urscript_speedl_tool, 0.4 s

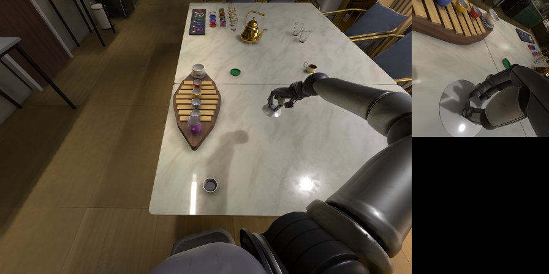R 288 495 505, -1 100 0, -47 0 88, 13, tips 13 24 105, 18 50 105, 4 51 105, -9 34 56. Base. Head -15 55. Camera 673, 0 82 57, 100 0 0

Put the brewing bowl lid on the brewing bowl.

speedl(in_tool([0.000, 0.000, 0.000, 0.00, 0.00, 0.00]), a=5)
rq_move(255)
set_thumb([0.000, 0.000, 0.000])
set_index([0.000, 0.000, 0.000])
set_middle([0.000, 0.000, 0.000])
set_ring([0.000, 0.000, 0.000])
set_base([0.074, 0.292, -0.078])
set_head([0.00, 0.00])
